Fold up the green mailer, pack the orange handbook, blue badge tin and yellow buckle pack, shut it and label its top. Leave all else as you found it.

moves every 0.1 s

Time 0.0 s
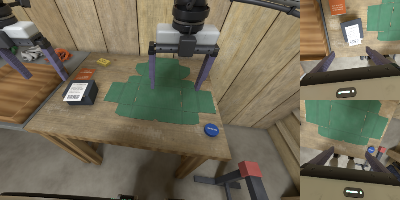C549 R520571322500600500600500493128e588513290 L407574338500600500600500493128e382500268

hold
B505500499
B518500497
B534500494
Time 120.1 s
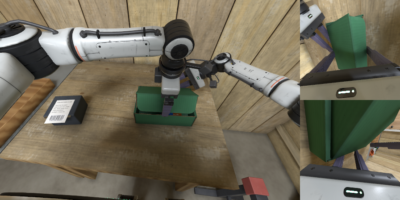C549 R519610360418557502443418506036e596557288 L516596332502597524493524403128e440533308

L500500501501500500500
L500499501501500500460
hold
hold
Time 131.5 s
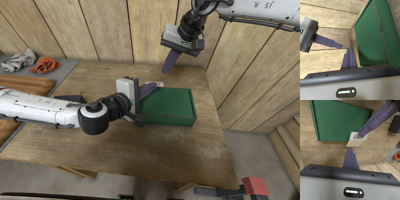C549 R515580357472593523405469506000e590515290 L507585339555532577498593463000e396550293

L532496462503501500500
L520497476
hold
hold
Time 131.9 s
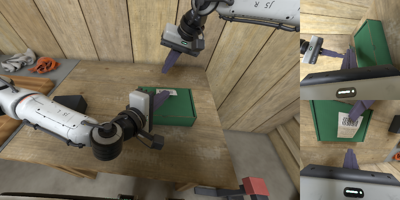C549 R515580357472593523405469506000e590515290 L516584328555530578498594465000e408554299

hold
hold
hold
hold
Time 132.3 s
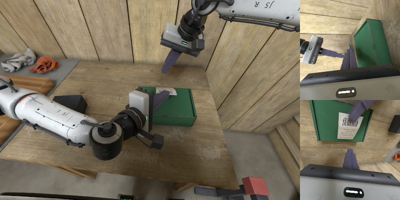C549 R515580357471593523405469506000e590515290 L516584328556530578498594465000e407554299

L500501501
hold
hold
hold
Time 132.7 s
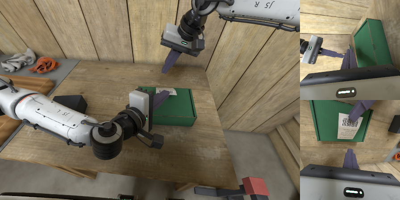C549 R515580357471593523405469506000e590515290 L516584328556530578498594465000e407554299

R500517497 L500513499
R500533494 L500524498
R500536491 L500525496
R499530489 L500520494
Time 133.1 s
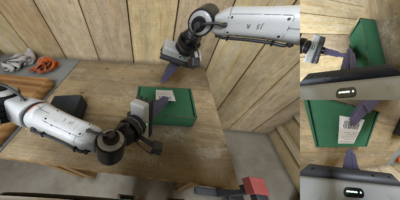C549 R515593354472593523405469507000e592519290 L516593327555530578498594465000e407560297

R499525489 L499519493e502511497
R500523492 L499516494e502509497
R500518495 L500510497e502506498
R500513497 L500503499500500500513e501501500
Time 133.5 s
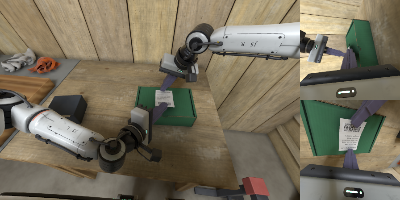C549 R515601351471593523405469506000e593523291 L516598325555530578498594466000e408564296

R500508499
hold
hold
hold
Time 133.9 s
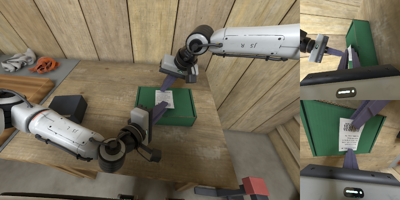C549 R515601351471593524405469506000e593523291 L516598325556530578498594466013e408563296

hold
L494497492
L485494485
L471496490
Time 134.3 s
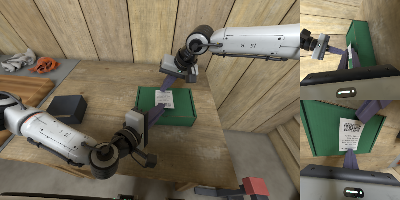C549 R515601351471593524405469506000e593523291 L512597322556530578498594466013e405563295

L462501499e459487479
L473509502
L491515502
R500505498 L500512501
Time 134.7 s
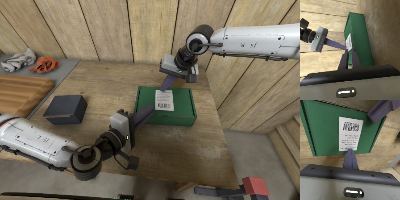C549 R515601351471593524405469506000e593523291 L502599321556529578498594466012e394561288

R500505495 L500508501
R499504486
R498504475
R498505465
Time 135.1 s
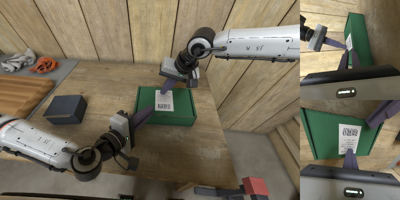C549 R515601345471593525405469506000e595522290 L502599321556528578498594467012e394562288

R498505461e509491493
R497505460e509491493
R498504462e507493494
R498504472
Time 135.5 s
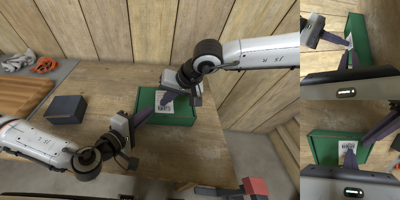C549 R514602329471593525405469506000e599518286 L502600321556528578498594467012e394562288

R499504485
R500504493
hold
hold
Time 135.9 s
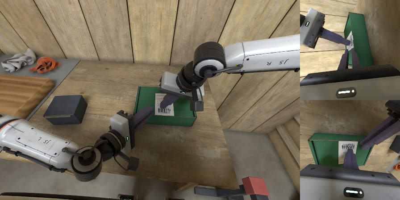C549 R513602327471593525405469506000e600518286 L502600321556528578498594467012e394562288

hold
hold
R500504490
R499504483
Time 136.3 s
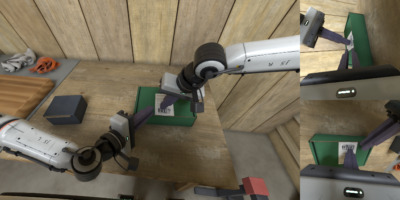C549 R513602326471592525405469506000e600518285 L502600321556528578498594467012e394562288

R499505480
R499505484
R499505490
hold
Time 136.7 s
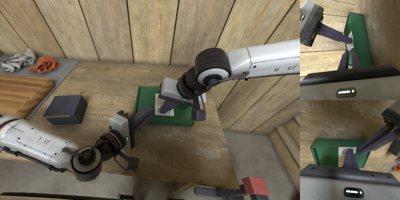C549 R513602321471592525405469506000e601517285 L502600321556528578498594467012e394562288

hold
R500504496
R500502497 L500505502
R502491499 L495497507
R505479503498500500517 L489487514499500501516
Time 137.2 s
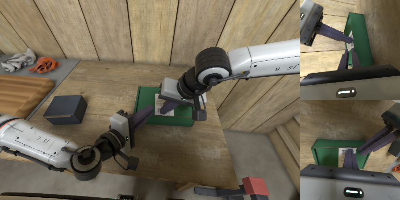C549 R513601320471593523405469506000e601517284 L501599322556529578498594466013e393561287

R512469514 L482478522
R519467521500500500531e511489488 L478474527500500500532
R523467525 L475474530
R523468525500500500520 L476475528
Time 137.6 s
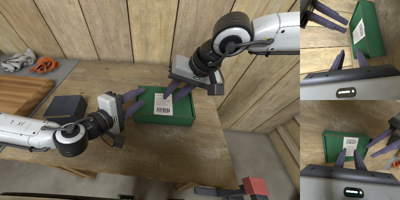C549 R521587328471593523405469507031e606513279 L492589333556530578498594466045e382548281

R523468525 L484485517
R522470523
R514482514 L500500501
R504494505
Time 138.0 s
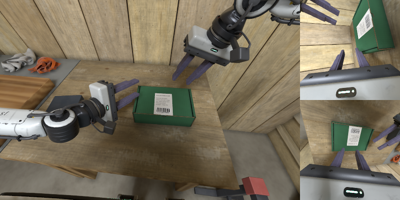C549 R529576337471593523405469507045e609511276 L488585337556530577498594466045e378545277

hold
hold
hold
hold
R501501500
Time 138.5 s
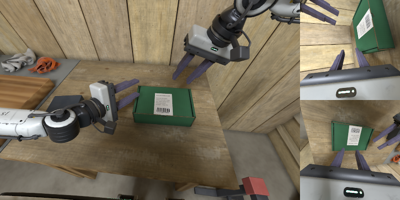C549 R529575337471593523405469507045e608511277 L488585337556530578498594466045e379545277

hold
hold
R500501501 L500500499
hold
hold
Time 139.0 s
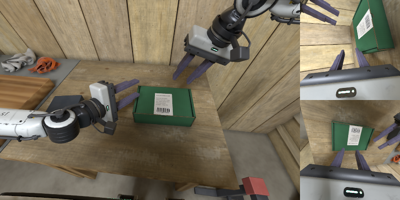C549 R529576337471593523405469507045e609511277 L488585337556530578498594466045e379545277

L484491508500500500507
L468481516500500500515
L460476518
L463478516
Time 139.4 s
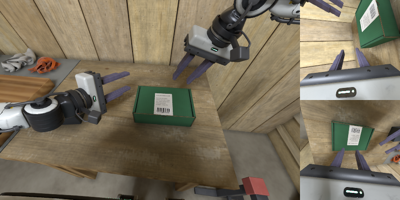C549 R529576337471593523405469507045e609512277 L477578342556530578498594466057e371539266

L478487510
L493496504
hold
hold
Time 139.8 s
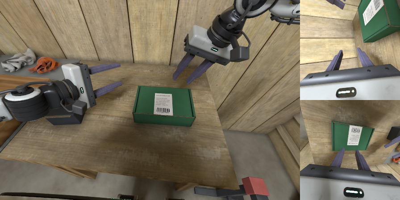C549 R529576337471593523405469507045e609512277 L471575345556530577498594466060e368538260

hold
hold
hold
hold
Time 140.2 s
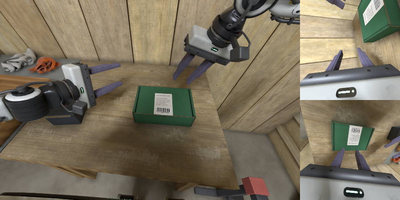C549 R529576337471593523405469507045e609511277 L471575345556530578498594466060e368538260

hold
hold
hold
hold
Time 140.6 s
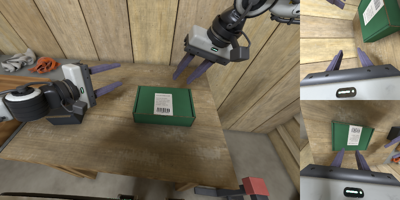C549 R529576337471593523405469507045e609511277 L471575345556530578498594466060e368538260

done
